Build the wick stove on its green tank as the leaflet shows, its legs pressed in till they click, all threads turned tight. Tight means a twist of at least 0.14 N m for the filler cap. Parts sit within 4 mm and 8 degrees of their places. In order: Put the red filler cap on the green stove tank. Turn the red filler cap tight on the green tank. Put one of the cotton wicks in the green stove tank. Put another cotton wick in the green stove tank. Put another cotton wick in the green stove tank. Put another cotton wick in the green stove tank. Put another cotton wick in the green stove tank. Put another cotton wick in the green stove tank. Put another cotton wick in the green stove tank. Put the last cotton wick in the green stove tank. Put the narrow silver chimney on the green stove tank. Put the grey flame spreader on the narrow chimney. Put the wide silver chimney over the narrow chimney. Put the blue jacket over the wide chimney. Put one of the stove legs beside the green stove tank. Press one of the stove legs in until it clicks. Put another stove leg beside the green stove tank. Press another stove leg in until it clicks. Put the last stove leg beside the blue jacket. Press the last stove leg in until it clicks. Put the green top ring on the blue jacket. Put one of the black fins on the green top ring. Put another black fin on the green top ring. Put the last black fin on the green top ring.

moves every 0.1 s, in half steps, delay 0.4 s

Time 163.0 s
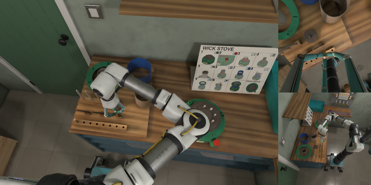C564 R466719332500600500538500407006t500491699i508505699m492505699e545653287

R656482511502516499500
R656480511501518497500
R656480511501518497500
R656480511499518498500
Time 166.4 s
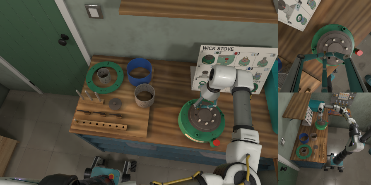C564 R572719338500600500500500400006t500491699i508505699m492505699e561644249

hold
hold
hold
hold
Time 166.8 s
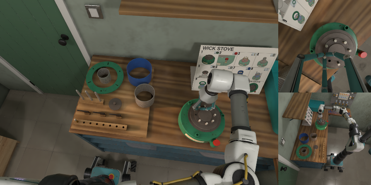C564 R572726338500600500500500400006t500491699i508505699m492505699e560645249

Rt500501500i499500500m501500500
Rt500499500i500500501m500500501
Ri501500500m499500500
R497494497t500498499i501500499m499500499
R495482498t500498500i502501499m498501499
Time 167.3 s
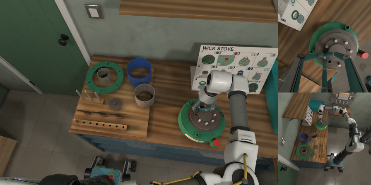C564 R572726338500600500500500400006t500491699i508505699m492505699e560645249

R490468498t500497500i502502500m498502500
R474460496t500494500i505503500m495503500
R452460495t500495500
R420466492
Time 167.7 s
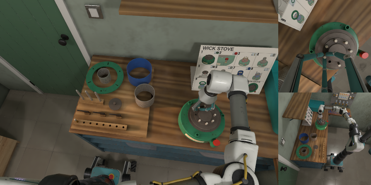C564 R572726338500600500500500400010t500488699i510506699m490505699e560645249

R388474491
R365484488
R352492488
R345498487
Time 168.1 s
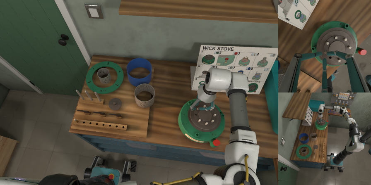C564 R566721338500600500500500400021t500483699i515508699m485508699e561644248

R340500486e495504524
R338504487
R338506485
R339508485
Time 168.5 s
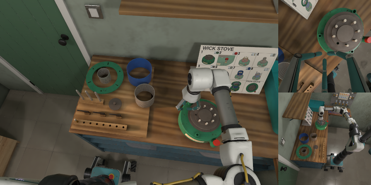C564 R546719337501600500500500400022t500483699i515509699m485508699e561644249

R339510485
R340510486
R340512486
R340512486e465526584
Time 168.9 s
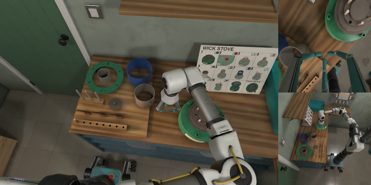C564 R522720335501600500500500400022t500483699i515509699m485508699e559646255

R340512486e461526588
R342512486e452524594
R340512486
R340514486
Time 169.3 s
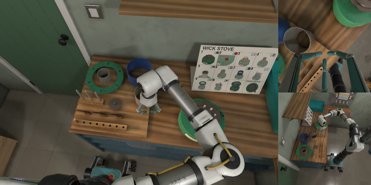C564 R498722334500600500500500400022t500483699i515509699m485508699e555650267

R340512486
R342514486
R341514484
R339514485
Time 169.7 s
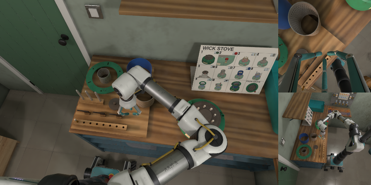C564 R474725333500600500500500400022t500483699i515509699m485508699e547654283

R340514486
R340512486e381528586
R340514486e376522580
R341514484
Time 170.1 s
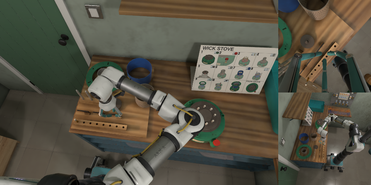C564 R450727331500600500500500400022t500483699i515509699m485508699e532660300

R342516486
R348522485
R358528487
R383528489
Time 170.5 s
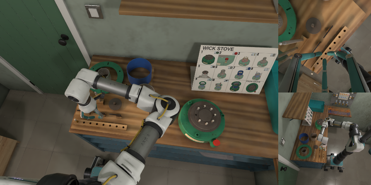C564 R427729330500600500500500400022t500483699i515509699m485508699e513664314

R413526491
R445520494
R467512495
hold
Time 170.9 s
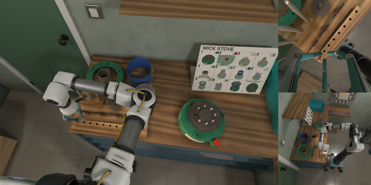C564 R405733329501600499500499400022t500483699i515509699m485508699e492668322

hold
hold
hold
hold
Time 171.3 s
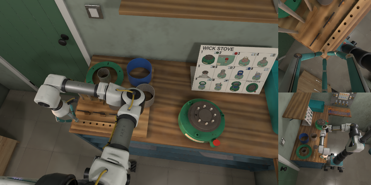C564 R398736328500600500500500400022t500483699i515509699m485508699e486669323

R497512503
R496524506
R498532505
R497532503
R498530501
R497526499
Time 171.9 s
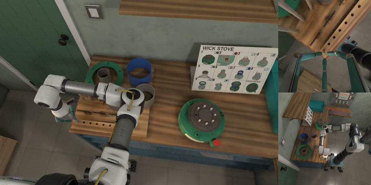C564 R398737329500600500500500400022t500483699i515509699m485508699e486670322

R497518499
hold
hold
hold
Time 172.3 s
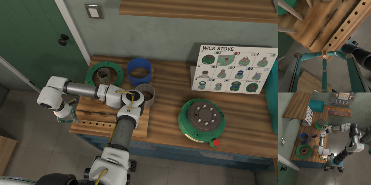C564 R398742329500600500500500400022t500483699i515509699m485508699e486672322

hold
Rt500509500i493496500m507496500
hold
Rt500507500
hold
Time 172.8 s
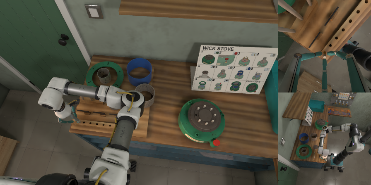C564 R397744329500600500500500400022t500483699i515509699m485508699e486673321

Ri496498500m504498500
Rt500502500i495497500m506497500
Rt500503500i493496500m507496500
Rt500504499i492495498m508496499
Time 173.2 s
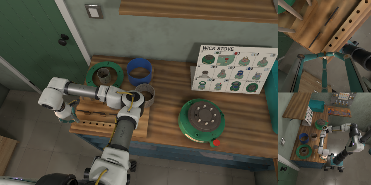C564 R397744329500600500500500400008t500491700i509505700m491505699e486673321

Rt500505498i491496496m509496497
Rt500506497i491496494m509497495
hold
hold
hold
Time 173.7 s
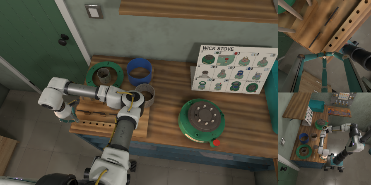C564 R397744329500600500500500400006t500490700i509504701m492504701e486673321

hold
R499476498
R499452498
R499434498
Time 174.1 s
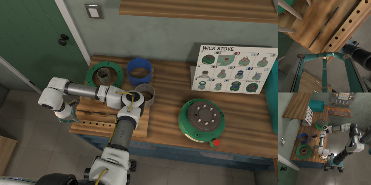C564 R397744329500600500500500400006t500491699i509505699m492505700e486673321

R501432497
R514436498500498500500
R535444500500496500500
R566448501500494500500
